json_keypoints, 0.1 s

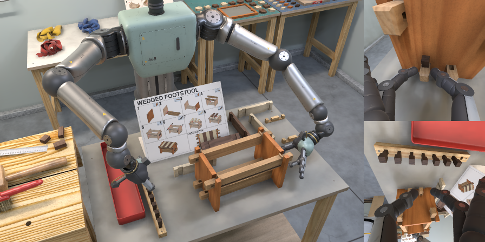R 575 -210 1035, -19 38 -90, -97 -23 10, 22, tips 0 -21 145, 23 99 132, 0 19 146, -23 103 129. L 579 380 922, 17 -91 -38, -99 -15 -8, 22, tips 0 20 145, 23 -99 133, 0 -20 146, -23 -96 135. Base. Camera 1364 -325 1995, -72 23 -65, 33 94 -3
{"right": {"points": [597.3, -255.7, 1143.8, 594.9, -205.0, 1033.1, 554.6, -214.5, 1037.4], "thumb": [0.0, -20.6, 144.7], "index": [23.0, 98.9, 132.5], "middle": [0.0, 18.8, 146.5], "ring": [-23.0, 102.7, 128.9]}, "left": {"points": [558.1, 488.9, 966.9, 557.9, 376.3, 920.3, 599.5, 382.8, 923.5], "thumb": [0.0, 20.2, 144.5], "index": [23.0, -98.8, 132.5], "middle": [0.0, -19.7, 146.4], "ring": [-23.0, -95.9, 135.0]}, "base": [0.0, 0.0, 0.000]}

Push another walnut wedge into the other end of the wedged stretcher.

{"right": {"points": [602.2, -259.0, 1138.6, 601.4, -208.9, 1027.5, 559.9, -213.5, 1033.8], "thumb": [0.0, -20.2, 144.3], "index": [23.0, 103.6, 127.9], "middle": [0.0, 18.6, 146.4], "ring": [-23.0, 103.2, 129.3]}, "left": {"points": [557.9, 489.0, 966.8, 557.6, 376.5, 920.1, 599.5, 383.0, 923.4], "thumb": [0.0, 20.3, 144.2], "index": [23.0, -101.6, 130.0], "middle": [0.0, -20.4, 146.2], "ring": [-23.0, -102.2, 129.4]}, "base": [0.1, 0.1, 0.000]}
